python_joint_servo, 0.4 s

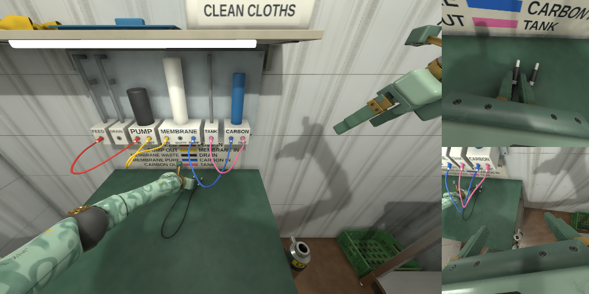R joints 107 70 -61 116 137 -117 69, 427 -308 485, 52 20 -83, 34 -94 -1, 110. L joints 62 18 -81 44 54 -25 34, 699 161 28, 71 -23 -67, -30 -96 1, 13. Torso joints 422. Base. Head 0 33. Camera 130 -1 619, 84 0 -55, 0 -100 0
right.servo_j([1.869, 1.216, -1.060, 2.032, 2.390, -2.046, 1.211])
right.gripper.move(0.110)
left.servo_j([1.082, 0.308, -1.418, 0.769, 0.939, -0.433, 0.601])
left.gripper.move(0.013)
torso.move(0.422)
base.move(0.000, 0.000, 0.000)
head.move(0.000, 0.577)

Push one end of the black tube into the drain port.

right.servo_j([1.865, 1.217, -1.060, 2.034, 2.386, -2.042, 1.208])
left.servo_j([0.978, 0.630, -1.328, 1.348, 0.685, -0.709, 0.993])
left.gripper.move(0.000)
torso.move(0.423)
